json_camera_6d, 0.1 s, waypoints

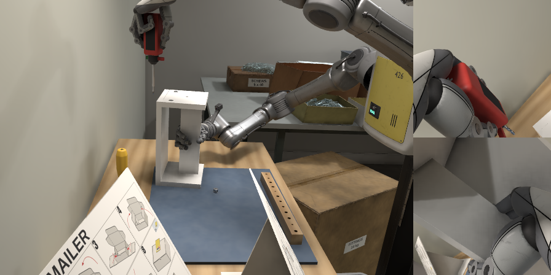R -51 8 1212, 8 36 -93, -99 -4 -11, 20, tips 15 25 131, 24 66 131, 7 55 130, -11 65 130. L -144 -257 1029, -4 90 43, 96 15 -23, 35, tips 14 -25 134, 25 -76 136, 7 -76 135, -11 -46 60. Base. Camera 590, 6 -94 -35
{"right": {"position": [-0.051, 0.008, 1.212], "rotation": [0.080, -0.932, -0.353, -0.993, -0.045, -0.108], "gripper": 0.020, "thumb": [0.015, 0.025, 0.131], "index": [0.024, 0.066, 0.131], "middle": [0.007, 0.055, 0.130], "ring": [-0.011, 0.065, 0.130]}, "left": {"position": [-0.144, -0.257, 1.029], "rotation": [0.274, -0.399, 0.875, 0.961, 0.152, -0.231], "gripper": 0.035, "thumb": [0.014, -0.025, 0.134], "index": [0.025, -0.076, 0.136], "middle": [0.007, -0.076, 0.135], "ring": [-0.011, -0.046, 0.060]}, "base": [0.000, 0.000, 0.000]}

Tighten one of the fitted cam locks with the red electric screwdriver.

{"right": {"position": [-0.051, 0.008, 1.211], "rotation": [0.091, -0.931, -0.353, -0.992, -0.055, -0.111], "gripper": 0.005, "thumb": [0.010, 0.067, 0.115], "index": [0.022, 0.052, 0.127], "middle": [0.006, 0.048, 0.128], "ring": [-0.011, 0.062, 0.130]}, "left": {"position": [-0.122, -0.284, 1.099], "rotation": [0.329, -0.392, 0.859, 0.943, 0.175, -0.282], "gripper": 0.021, "thumb": [0.018, -0.072, 0.113], "index": [0.022, -0.049, 0.126], "middle": [0.006, -0.051, 0.125], "ring": [-0.011, -0.046, 0.060]}, "base": [0.000, -0.001, 0.000]}
